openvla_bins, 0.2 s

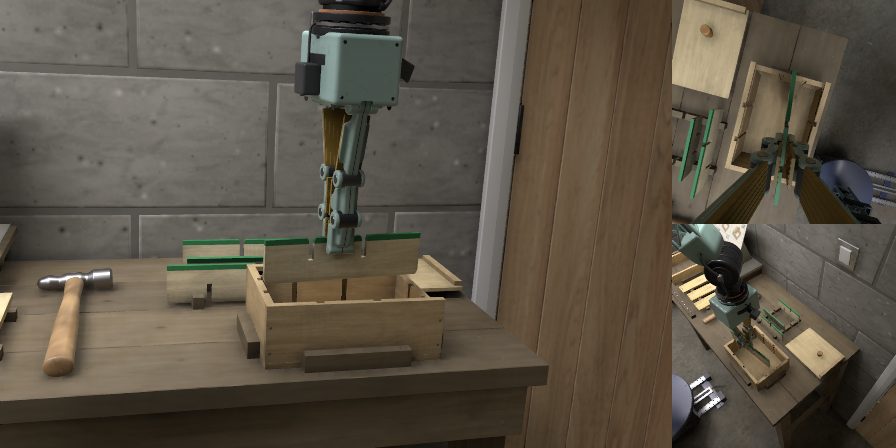R 3 13 941, -6 97 24, 37 25 -89, 5. Camera 389, 6 -97 -25

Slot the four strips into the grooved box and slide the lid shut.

131 131 124 128 145 132 0
